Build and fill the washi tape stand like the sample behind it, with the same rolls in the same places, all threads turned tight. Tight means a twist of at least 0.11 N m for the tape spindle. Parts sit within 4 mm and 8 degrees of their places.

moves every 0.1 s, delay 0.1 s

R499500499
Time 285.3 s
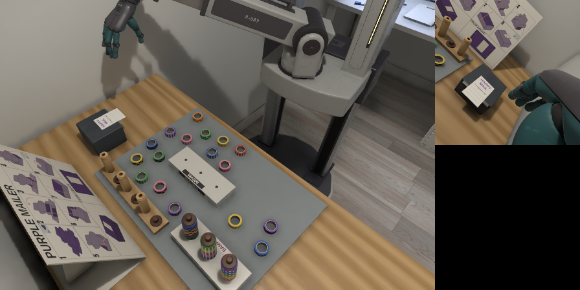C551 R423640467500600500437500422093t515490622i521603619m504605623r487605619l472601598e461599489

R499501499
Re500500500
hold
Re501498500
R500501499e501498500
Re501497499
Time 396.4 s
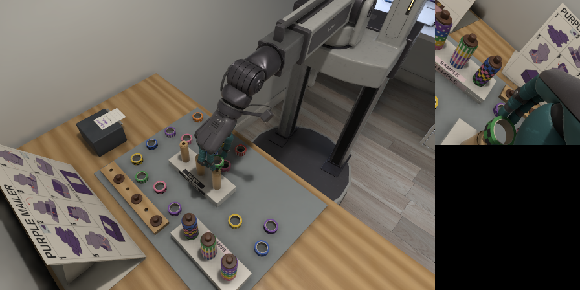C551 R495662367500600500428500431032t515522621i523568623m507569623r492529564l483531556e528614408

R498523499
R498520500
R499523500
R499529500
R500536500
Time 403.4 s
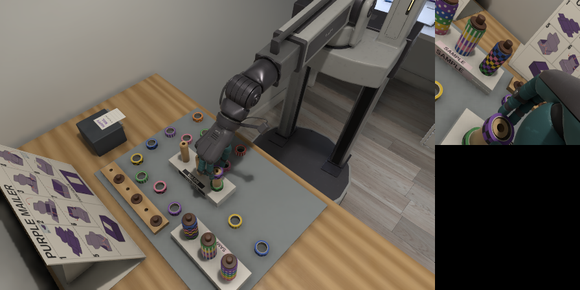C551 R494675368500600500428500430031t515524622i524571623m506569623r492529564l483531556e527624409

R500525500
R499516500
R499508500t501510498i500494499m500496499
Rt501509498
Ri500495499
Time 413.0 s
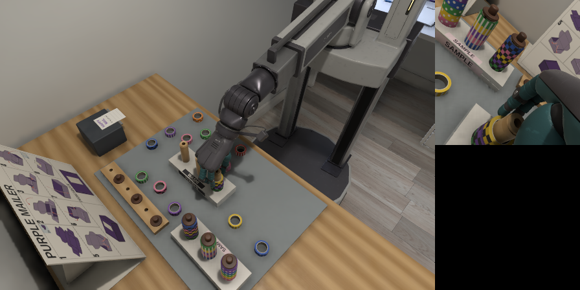C551 R494681367500600500432500427036t514520622i524571623m506570623r492528565l483531557e526629409

R495468501500492499500t500492500i500510500m500511500l500500508
R483465501500484499500t501495500m500508499r499502507l500500506
R469471502500476500500t501499500r499501506l499502507
R453487503500469500500l500501507
R445503503500465500500t500501500r500501503
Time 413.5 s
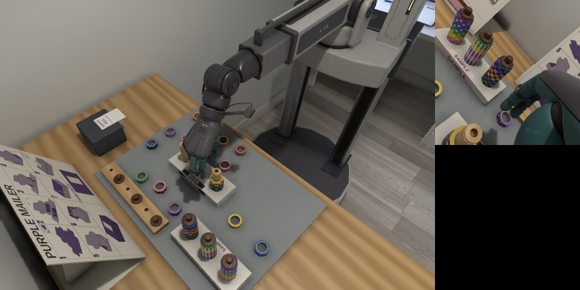C551 R486666367500600500455500411053t515513622i524581623m506581623r492529573l482531564e516618411

R443517503500466500500r500501503l500500504
R445526504500471500500r500501502
R449534504500482500500r500501502l500501502
R456537503
R470535502500499500500l500501502
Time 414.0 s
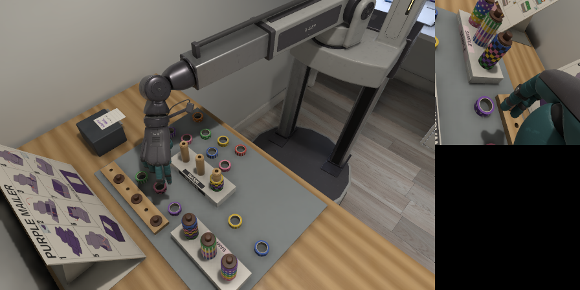C551 R458678369500600500500500400052t515514622i524581623m506581622r492531577l482531569e477625412

R484528501
R494515500
R498506500
R500500500
hold
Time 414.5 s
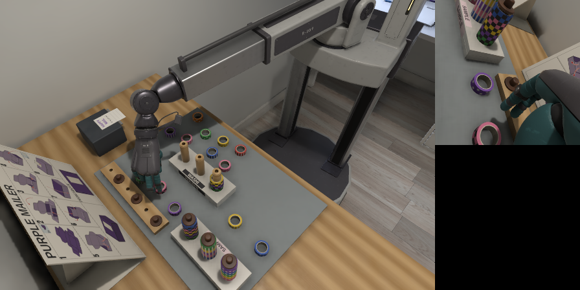C551 R452688370500600500500500400052t515514622i524581623m506581622r492531578l481532571e468636412

hold
hold
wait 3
R500507500t500503500m500497500
R501515500t500506500i500496499m500494500
R500518500t500509500i500493499m500491500
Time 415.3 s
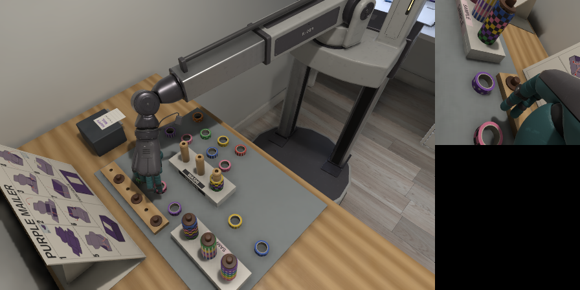C551 R452689370500600500500500400050t515515622i524581623m506580623r492531578l481532571e469636412

R500517500t500509500i500490500m500490500
R500513501t500507500i500495500m500496500
R500508500i500497500m500496500
R500504500t500498500m501500500
Rt500503499i499497500m500497500r500500499l501500499
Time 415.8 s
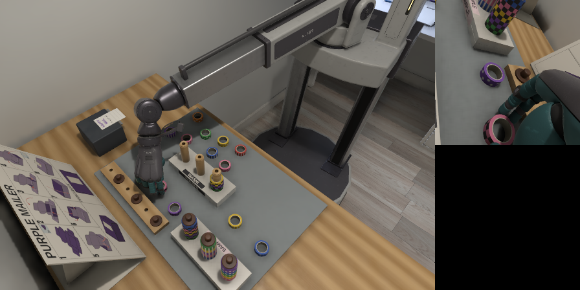C551 R452696370500600500500500400034t515523622i524572623m506571623r492531578l481532571e469643412

R499501500t501509497i499494499m500495498r500499496l502499497
Rt501513496i499494499m500494498l502499496
Rr500499496l502499496
Rt501513497i499493499m500493498r500499496l502499496
R501494500500501500500t501512497r500499496l501499496
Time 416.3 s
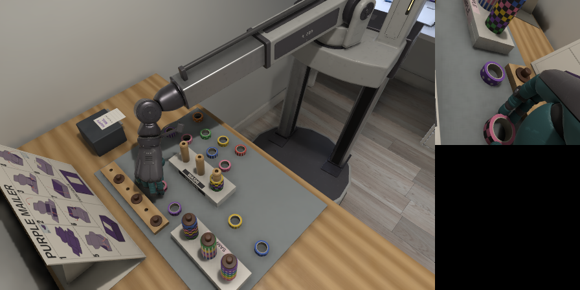C551 R452696370500600500500500400031t515524621i524571623m506570622r492530574l483531566e468643412

R502482500500504500500r500499496l501499496
R508468499500509500500r500499496l501500496
R518458498500515500500r500499496
R529456498500521500500r500499496l501500498
R539460498500525500500r500499496l500500498
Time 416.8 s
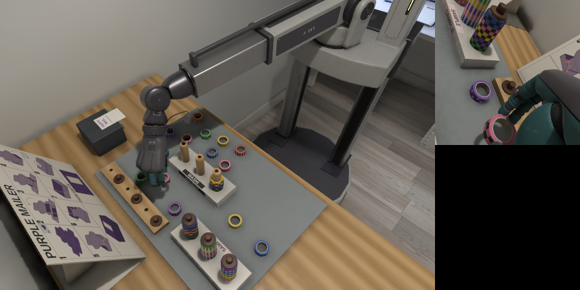C551 R457682370500600500484500401031t515524621i524571623m506569622r492529569l484530560e476633412

R546466497500527500500
R550471497500528500500
R550475497500527500500r499500497l500501499
R551478496500524500500
R545484497500519500500
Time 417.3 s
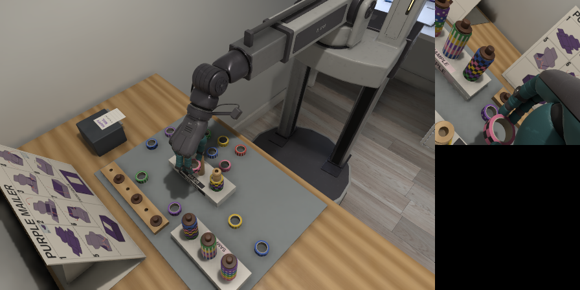C551 R482666368500600500440500420031t515524621i524571623m506569622r492528565l483530557e510618411

R535489497500512500500
R521495498500507499500r500501498
R509498499
hold
hold
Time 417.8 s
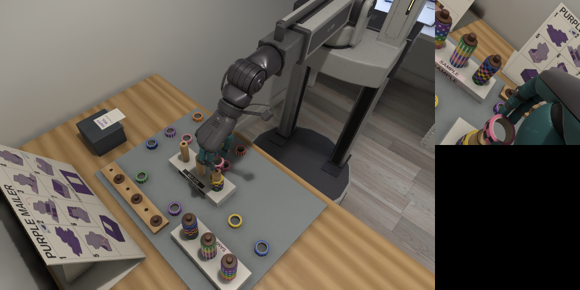C551 R495662367500600500428500431031t515524621i524571623m506569622r492529564l483531556e528614409

hold
hold
hold
R498501500
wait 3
R499510500
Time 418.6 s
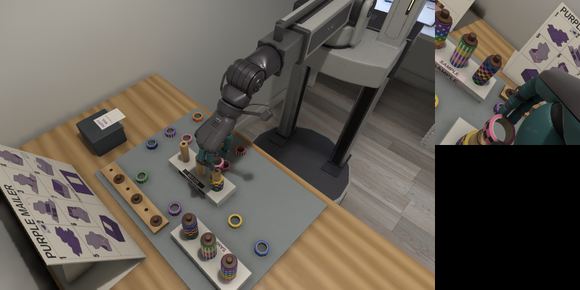C551 R495662367500600500428500431031t515524621i524571623m506569622r492529564l483531556e528614409

R498520499501500500500
R498522499
R499518499
R499518500
R499520500
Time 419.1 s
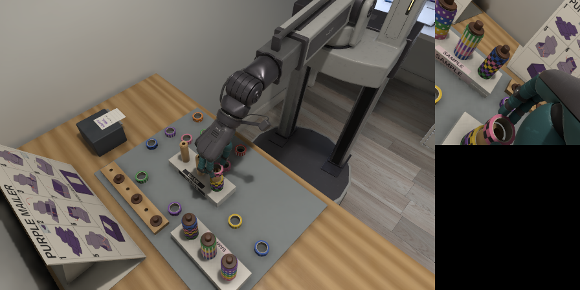C551 R495671367500600501428501431031t515524621i524571623m506569622r492529564l483531556e527620408

R499519500
R500515501
R500508500
R499503500
hold
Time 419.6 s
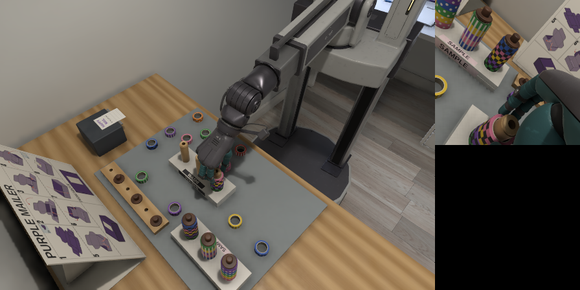C551 R495678367500600500428500431031t515524621i524571623m506569622r492529564l483531556e528627408

hold
R499500500500501500500t501509498i500495500m499495499
R499500500500502500500t500503500i500498500m500498500r500500499
R499500500500503500500t500499500i500500499m501500500r500501500l499500500
R499499500500503500500i500501500m501501500r499500500l499500500
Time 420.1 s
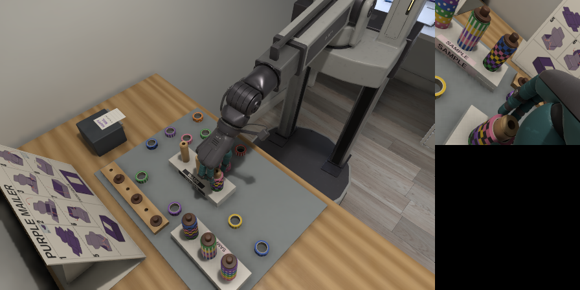C551 R495678367500600500427500432033t515523622i524571623m506570623r492529564l483531556e528627408

R500497500500503500500r499500500l501500500
R499492500t500500499i500501500m500501499r500499500l501500500
R496478502500501500500t500497500i500503500m499503500
R490465507500501500500t500493500i500507500m499508500r500500503l500500502
R476464519t500493500i500508500m500509500r500501506l500501506
